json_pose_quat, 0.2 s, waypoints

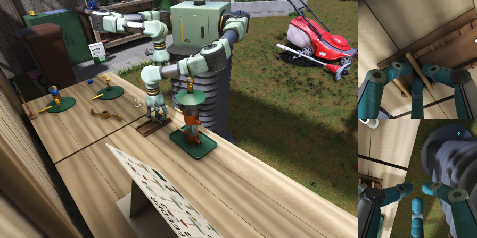R 298 -99 160, 0 0 -100, -84 54 0, 18, tips 0 -17 147, 15 9 147, -14 8 146. L 495 -29 29, 0 0 -100, 94 -34 0, 19, tips 0 17 147, 16 -9 147, -15 -9 146. Base. Camera 1158 498 663, -68 -41 -61, -47 88 -7
{"right": {"position": [0.298, -0.099, 0.160], "rotation": [0.001, -0.477, 0.879, 0.001], "gripper": 0.018, "thumb": [0.000, -0.017, 0.147], "index": [0.015, 0.009, 0.147], "middle": [-0.014, 0.008, 0.146]}, "left": {"position": [0.495, -0.029, 0.029], "rotation": [0.002, -0.819, -0.574, 0.001], "gripper": 0.019, "thumb": [0.000, 0.017, 0.147], "index": [0.016, -0.009, 0.147], "middle": [-0.015, -0.009, 0.146]}, "base": [0.000, 0.000, 0.000]}

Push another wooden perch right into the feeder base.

{"right": {"index": [0.014, 0.009, 0.147]}, "left": {"rotation": [0.001, -0.819, -0.574, 0.001], "gripper": 0.013, "thumb": [0.000, 0.013, 0.147], "index": [0.012, -0.007, 0.147], "middle": [-0.012, -0.007, 0.146]}}
